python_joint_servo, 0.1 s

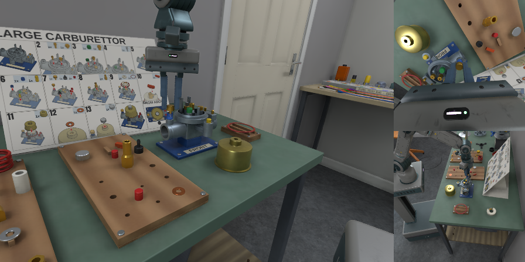R joints 34 29 19 97 -11 56 -143, 548 -179 107, 0 0 -100, 75 67 0, 17. Torso joints 483. Camera 236 237 243, 46 -81 -36, -85 -52 7
arm.servo_j([0.594, 0.499, 0.326, 1.688, -0.186, 0.984, -2.501])
arm.gripper.move(0.017)
torso.move(0.483)

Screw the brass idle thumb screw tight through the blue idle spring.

arm.servo_j([0.589, 0.503, 0.321, 1.693, -0.187, 0.974, -2.500])
arm.gripper.move(0.012)
